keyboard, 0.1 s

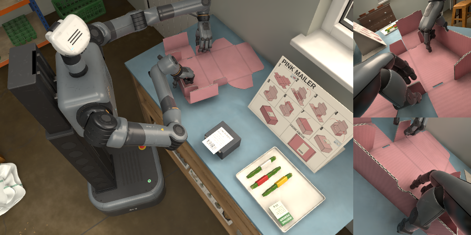R -54 1263 954, -14 99 -6, 88 15 46, 54, tips 17 -1 124, 28 96 125, 6 44 74, -13 40 66. L 35 1228 1160, -23 96 -14, -34 5 94, 29, tips 17 -24 123, 26 -70 124, 6 -70 125, -15 -70 121. Base. Camera 1288, -6 86 51, 100 7 0

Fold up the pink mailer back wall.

R> x13 thumb 0 2 0 index 0 -1 0
